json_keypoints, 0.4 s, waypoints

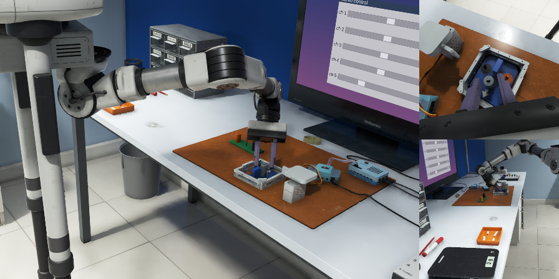R 695 -155 788, -38 -54 -76, -82 57 0, 32. Base. Camera -45 -1137 1384, 45 80 -40, 88 -47 5
{"arm": {"points": [740.1, -90.4, 879.1, 716.2, -169.7, 788.4, 673.7, -139.9, 788.4]}, "base": [0.0, 0.0, 0.000]}

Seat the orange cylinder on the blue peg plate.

{"arm": {"points": [738.7, -81.9, 912.6, 717.6, -162.0, 821.9, 674.1, -133.7, 822.0]}, "base": [-0.1, 0.0, 0.000]}
